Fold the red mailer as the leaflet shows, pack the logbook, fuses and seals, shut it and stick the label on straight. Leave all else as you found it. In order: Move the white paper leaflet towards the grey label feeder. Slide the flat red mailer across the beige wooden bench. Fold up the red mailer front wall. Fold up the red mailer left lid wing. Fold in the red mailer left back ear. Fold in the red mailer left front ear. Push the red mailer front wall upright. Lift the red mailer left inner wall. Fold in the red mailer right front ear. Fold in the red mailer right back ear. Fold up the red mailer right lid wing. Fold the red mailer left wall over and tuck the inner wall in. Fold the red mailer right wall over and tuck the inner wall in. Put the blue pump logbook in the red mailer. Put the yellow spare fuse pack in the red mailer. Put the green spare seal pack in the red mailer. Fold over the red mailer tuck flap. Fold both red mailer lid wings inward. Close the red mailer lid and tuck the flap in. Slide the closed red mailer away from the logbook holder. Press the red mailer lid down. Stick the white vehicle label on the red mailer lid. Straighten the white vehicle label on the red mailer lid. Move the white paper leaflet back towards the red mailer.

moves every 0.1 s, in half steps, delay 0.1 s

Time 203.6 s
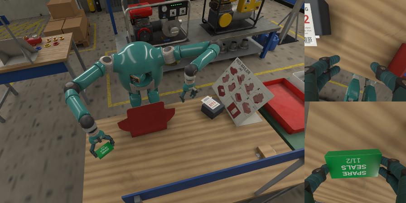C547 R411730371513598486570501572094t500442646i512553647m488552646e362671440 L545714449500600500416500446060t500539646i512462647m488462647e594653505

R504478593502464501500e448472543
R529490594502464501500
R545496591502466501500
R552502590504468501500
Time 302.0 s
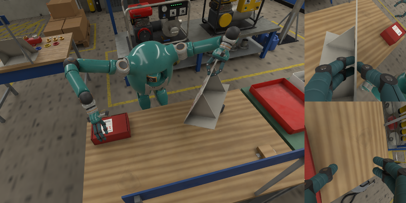C547 R416709379530581450508446416069t500456645i512543647m488542647e361647472 L571660443453579461418476551000t500508645i512493646m488494645e620656526

L411504465500536500500
L410504467500536500500
L409508469500536500500
L410512473500534500500e462504424
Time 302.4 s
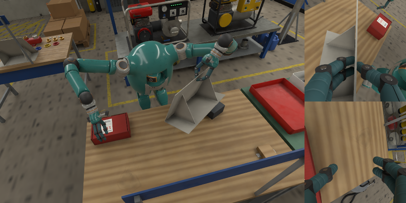C547 R416709379530581450508446416069t500456645i512543647m488542647e361647472 L551661436443579475435476572000t500508645i512493646m488494645e615659506

L408516479499532502500
L409522486499528502500
L411528488500526500500
L410530490498524499500
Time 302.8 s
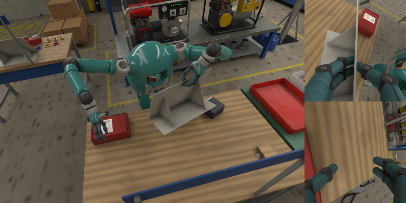C547 R416709379530581451508446416069t500456645i512543647m488542647e361647472 L531666432439578489453475585000t500508645i512493646m488494645e606660490

L409530492499524502500
L411530493499524502500
L410530490500524500500
L415528492500524500500
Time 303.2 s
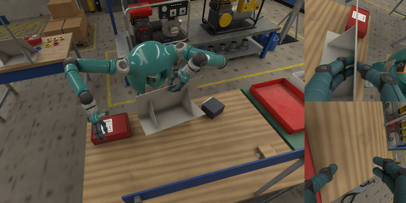C547 R416709379530581451508446416069t500456645i512543647m488542647e361647472 L509674430438578501471476593000t500508645i512493646m488494646e592664474

L446518495500514500500
Li500513494m500516492
hold
hold
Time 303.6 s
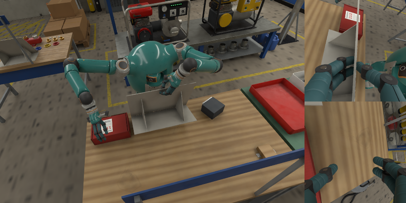C547 R416709379530581451508446416069t500456645i512543647m488542647e361647472 L502676430438579505477476594000t500508645i512493646m488494646e587665470

hold
hold
L499518502e504504501
L499536502e508516503
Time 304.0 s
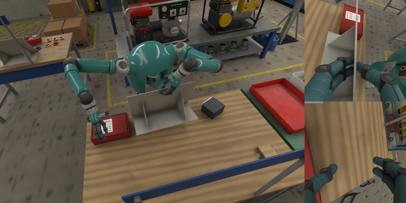C547 R416709379530581450508446416069t500456645i512543647m488542647e361647472 L502676430438578505477476594000t500508645i512493646m488494645e588665471

L502546501e511524504
L501542496e508522503
L504536489
L506524479
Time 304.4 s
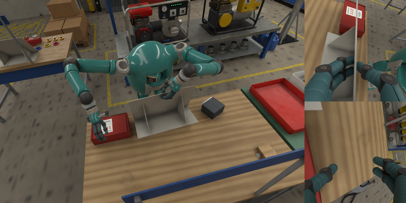C547 R416709379530581450508446416069t500456645i512543647m488542647e361647472 L503686429438578505477476594000t500508645i512493646m488494645e590670471

L508520467
L509516459
L510516457
L509516463
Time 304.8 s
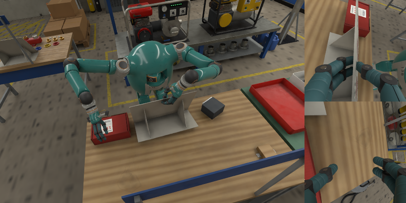C547 R416709379530581450508446416069t500456645i512543647m488542647e361647472 L504690422438578505477476594000t500508645i512493646m488494645e588672470

L507516469
L507516470
L506516472
L505516474
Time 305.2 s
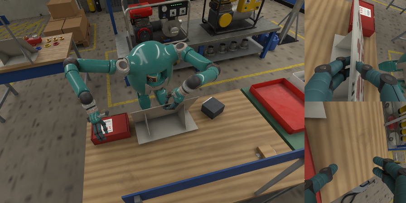C547 R416709379530581450508446416069t500456645i512543647m488542647e361647472 L506693415438578505477475594000t500508645i512492647m488495645e584674468

L504510484t500482490i500516492
hold
hold
L500500500
Lt500487493i500513494m500511494
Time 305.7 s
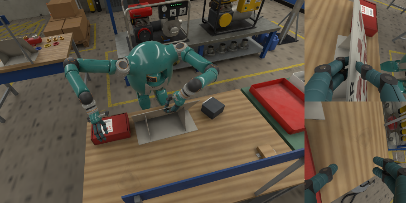C547 R416709379530581451508446416069t500456645i512543647m488542647e361647472 L507695412438578505477476594000t500508644i512491647m488495645e583674467

Lt500495498i500504498m500504498
Lt500501500i500499500m500499500
Lt500502500i500498500m500498500
Lt500503500i500497500m500497500
Lt500504500i500496500m500496500
Lt500513500i500489499m500487500
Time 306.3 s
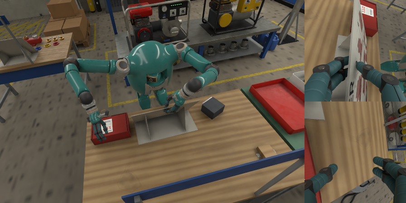C547 R416709379530581450508446416069t500456645i512543647m488542647e361647472 L507695412438578505477476594003t500510645i512489647m488492646e583674467

Lt500517501i500484500m500482501
Li500487500
Lm500491501
Lt500503500
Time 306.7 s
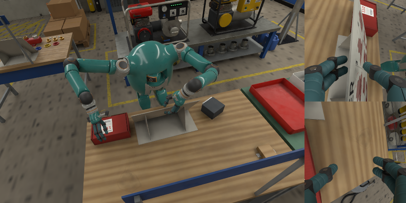C547 R416709379530581450508446416069t500456645i512543647m488542647e361647472 L507695412438578505477476594036t500527646i512473647m488475646e583674467

Lm500498500
hold
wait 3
L503474492t500508500i500492500m500492500
L504448484t500515500i500485500m500485500
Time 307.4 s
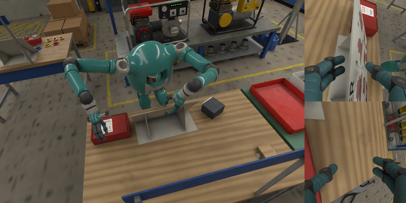C547 R416709379530581450508446416069t500456645i512543647m488542647e361647472 L507695412438578505477476594040t500529646i512472647m488472647e583674467

L504438482
L505444487
L507456505
L512470526
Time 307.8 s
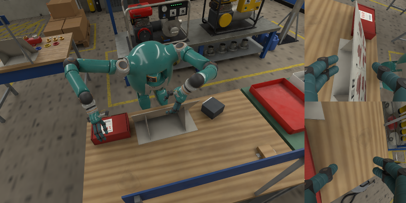C547 R416709379530581450508446416069t500456645i512543647m488542647e361647472 L508683409438578505477476594067t500543646i512458647m488459647e578667465

L522478551t500501500
L527478570
L532476580
L529478577
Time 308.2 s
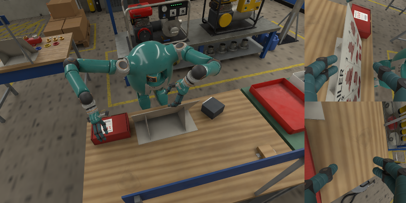C547 R416709379530581451508446416069t500456645i512543647m488542647e361647472 L512678418438578505477476594069t500544646i512457647m488458647e586666470

L518486549
hold
hold
hold
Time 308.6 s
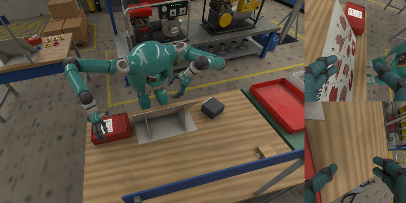C547 R416709379530581450508446416069t500456645i512543647m488542647e361647472 L516674429438578505477476594069t500544646i512457647m488458647e594666475

L500500500
hold
hold
hold
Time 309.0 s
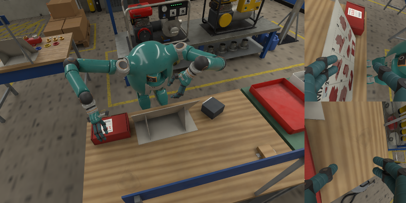C547 R416709379530581450508446416069t500456645i512543647m488542647e361647472 L516674429438578505477476594069t500544646i512457647m488458647e594666475

hold
hold
hold
hold
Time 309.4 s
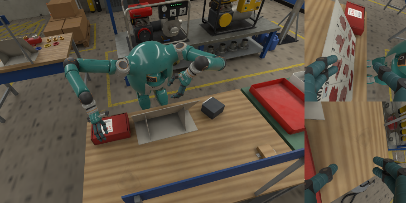C547 R416709379530581450508446416069t500456645i512543647m488542647e361647472 L516674429438578505477476594069t500544646i512457647m488458647e594666475

done
